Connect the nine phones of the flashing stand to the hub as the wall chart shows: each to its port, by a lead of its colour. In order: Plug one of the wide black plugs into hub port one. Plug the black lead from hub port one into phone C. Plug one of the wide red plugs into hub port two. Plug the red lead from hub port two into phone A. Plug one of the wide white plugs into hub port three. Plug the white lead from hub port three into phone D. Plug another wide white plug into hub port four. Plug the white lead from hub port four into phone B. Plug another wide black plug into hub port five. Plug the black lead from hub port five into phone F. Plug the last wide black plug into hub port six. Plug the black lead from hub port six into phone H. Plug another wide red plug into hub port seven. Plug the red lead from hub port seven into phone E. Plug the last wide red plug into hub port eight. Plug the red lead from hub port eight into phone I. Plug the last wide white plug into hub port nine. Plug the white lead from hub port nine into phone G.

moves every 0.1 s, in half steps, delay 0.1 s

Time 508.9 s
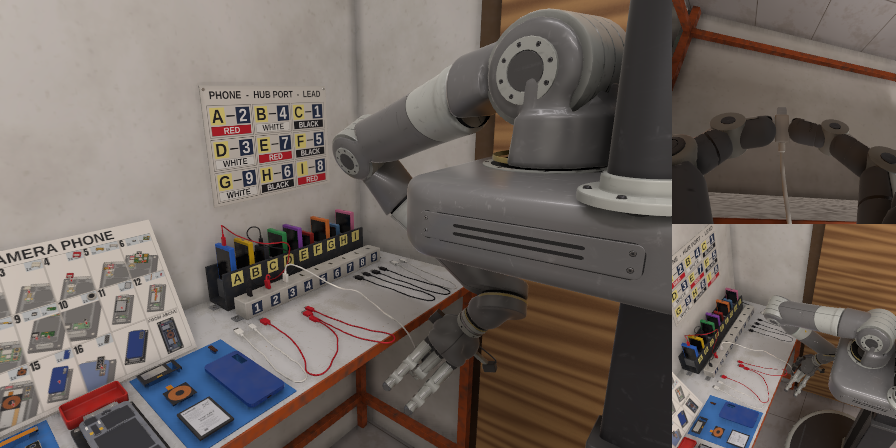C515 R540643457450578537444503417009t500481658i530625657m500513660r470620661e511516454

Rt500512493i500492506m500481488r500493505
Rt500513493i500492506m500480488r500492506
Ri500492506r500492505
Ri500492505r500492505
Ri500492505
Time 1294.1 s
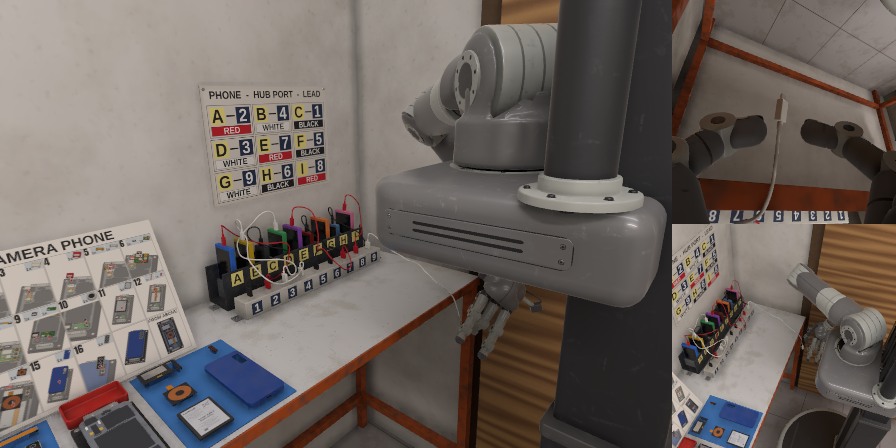C515 R579636488448584516469499405027t500474658i530625657m500524660r470624657e548504478

R495508501
hold
hold
hold
R496502502
R493506503
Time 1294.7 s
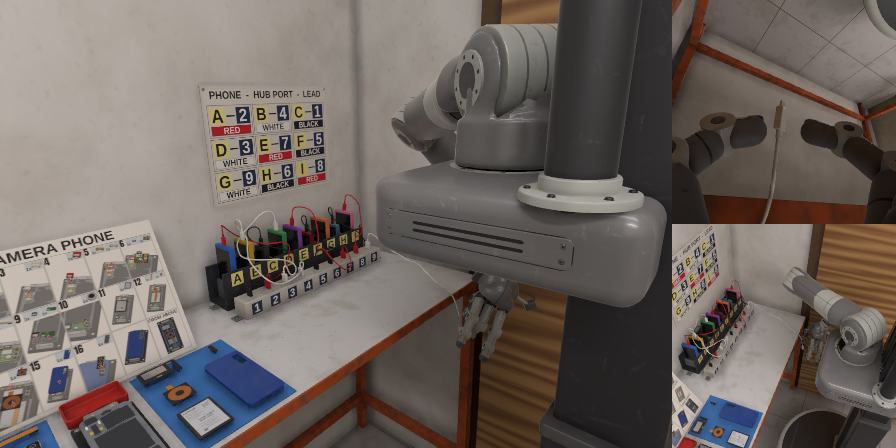C515 R577638489451586512475499403027t500474658i530625657m500524660r470624657e544506478

R488508504502500501500
R484508507
R487506506
R491504504
hold
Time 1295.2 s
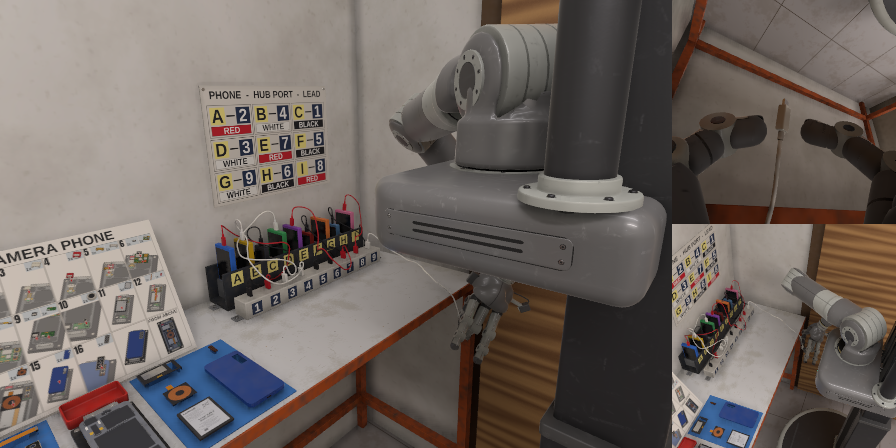C515 R574640490450586512475499403027t500474658i530625657m500524660r470624657e542507477

hold
hold
Rt500506500m500495500
hold
Rm500495500
Rt500504500m500495500
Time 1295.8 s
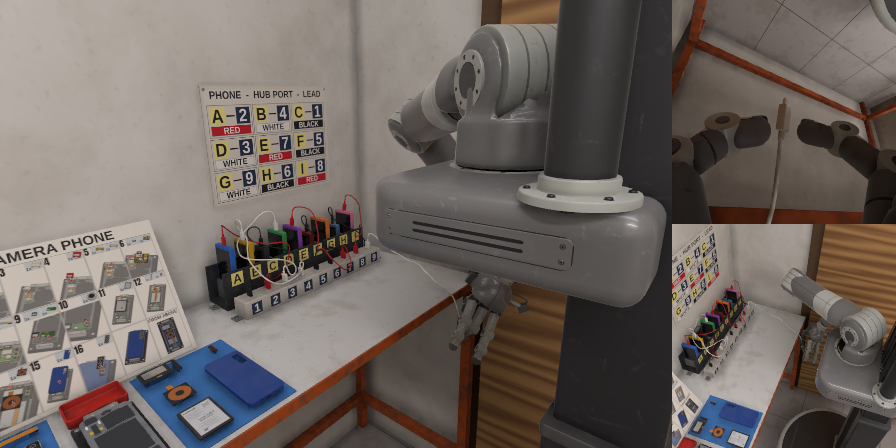C515 R574640490450586512475499403019t500478658i530625657m500520660r470624657e542507477

Rm500495500
Rt500503500m500495500
Rt500503500m500495500
Rt500504499m500495500
Rt500504499m500495500
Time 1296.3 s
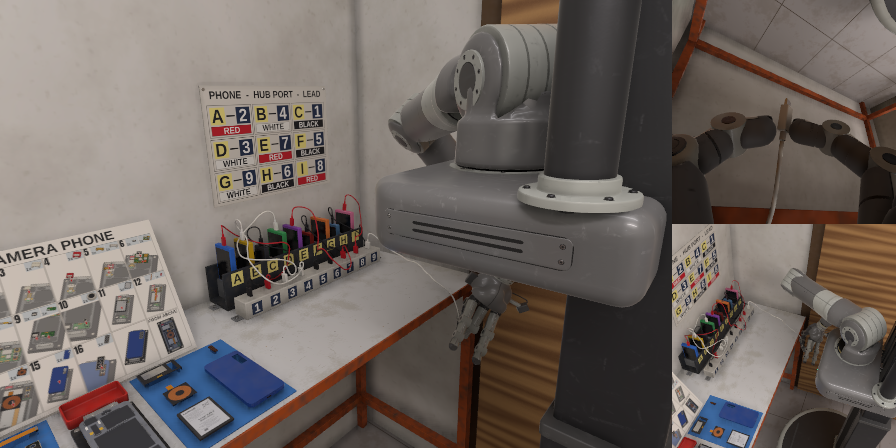C515 R574640490450586512475499403009t500482659i530625657m500514660r470624657e542507477

Rt500500499m500499499
Rt500504497i500497503m500492495r500497503
Rt500509494i500493506m500484489r500493506
Rt500513492m500479486
Ri500492506m500481488r500492506
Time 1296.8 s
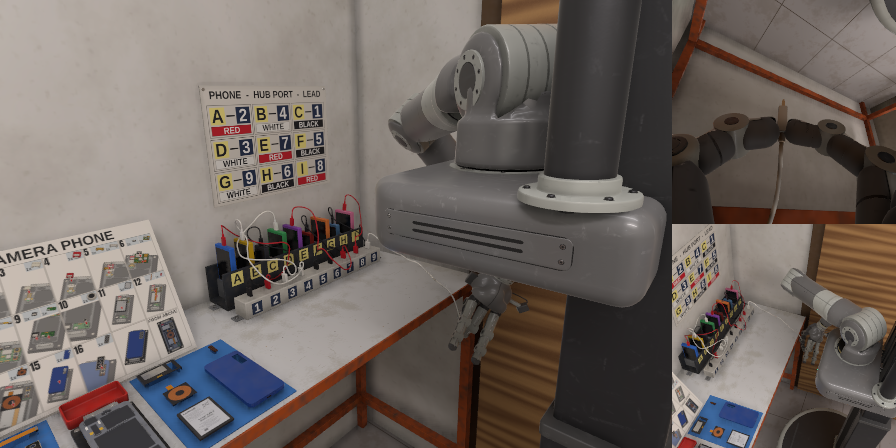C515 R574640490450586512475499403002t500484656i530621660m500510659r470620661e542507477

Rt500512495i500492506m500480488r500492506
Ri500492506r500492506
Ri500492505m500480487r500492505
Rt500511494i500492505r500492505
Ri500492505m500479486r500492505
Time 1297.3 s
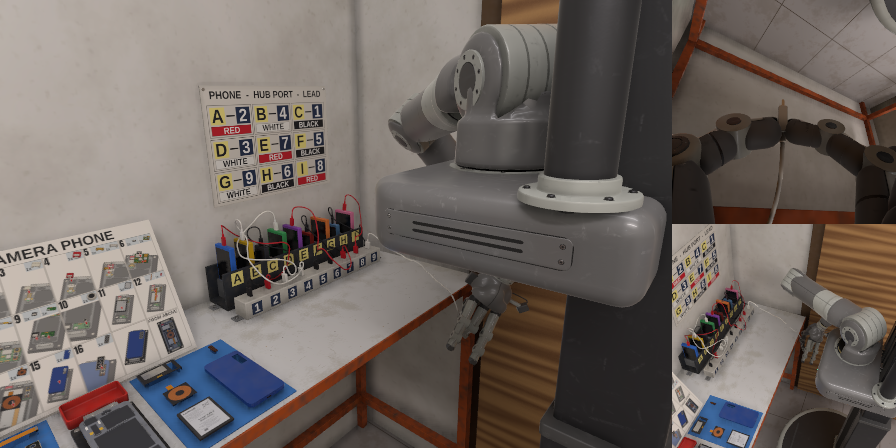C515 R574640490450586512475499403001t500486656i530609669m500510659r470609669e542507477

Ri500512491r500512491
Ri500513491r500513491
hold
Ri500510492r500511491
Ri500509493r500509492
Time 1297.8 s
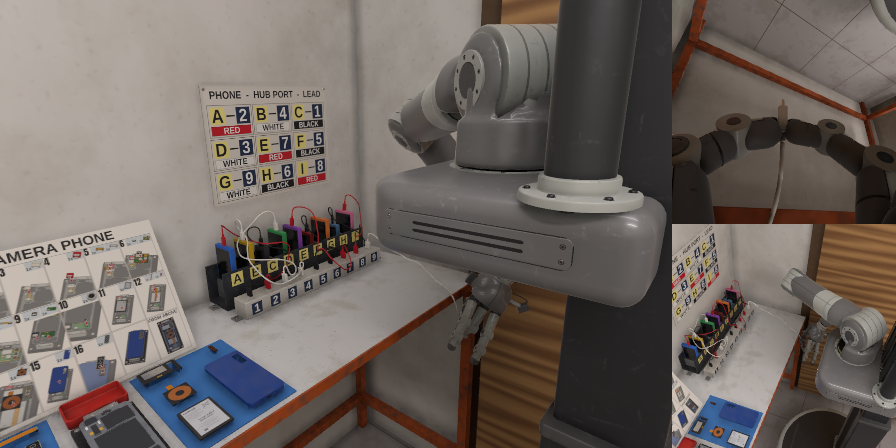C515 R574640490450586512475499403001t500486656i530618662m500510659r470618663e542507477

hold
hold
hold
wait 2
R500492500
R501484498
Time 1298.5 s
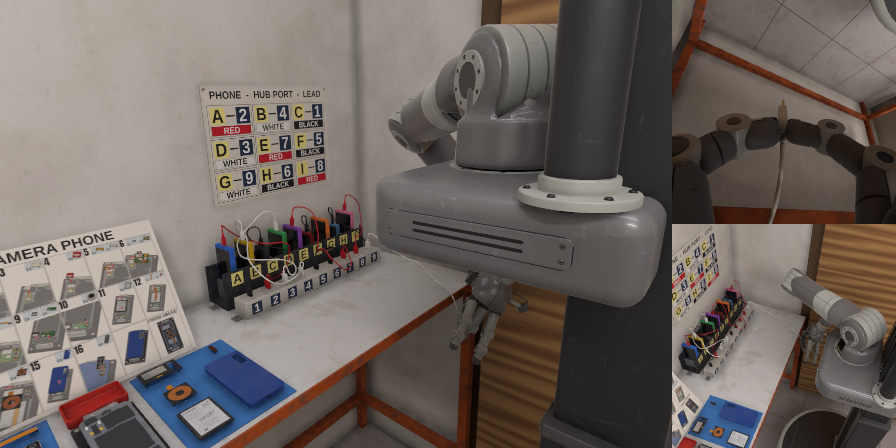C515 R574640490450586512475499403001t500486656i530626656m500510659r470626655e542507477

R502474497
R503462495
R503446495499500502500
R502434497
R503424499
